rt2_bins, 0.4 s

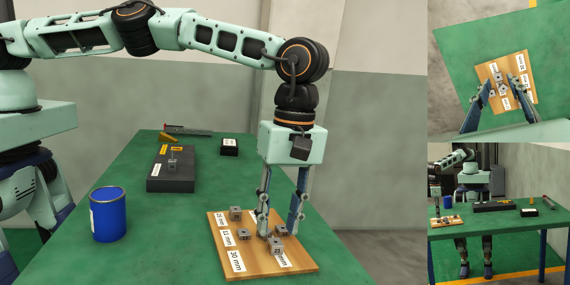R 709 -118 74, -1 -1 -100, -95 -32 1, 45. Base. Camera 653 -549 343, -16 94 -29, 98 18 6

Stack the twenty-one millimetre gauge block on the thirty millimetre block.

0 129 128 125 128 127 128 171 128 128 128
